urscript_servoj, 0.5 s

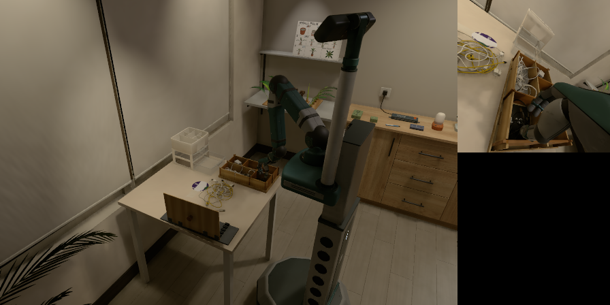R joints 24 55 138 -49 0, 394 -135 98, -3 1 -100, 91 -41 -3, 29, tips 15 25 125, 23 69 125, 6 69 125. Torso joints 757. Base. Camera -329 1239 1151, 50 -70 -51, -82 -58 0
servoj([0.4252, 0.9640, 2.4162, -0.8541, 0.0008])
rq_move(177)
set_thumb([0.015, 0.025, 0.125])
set_index([0.023, 0.069, 0.125])
set_middle([0.006, 0.069, 0.125])
set_torso([0.757])
set_base([0.000, 0.000, 0.0000])

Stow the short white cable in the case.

servoj([0.4481, 0.7024, 2.4946, -0.6145, 0.0032])
rq_move(176)
set_base([0.000, 0.000, -0.0003])
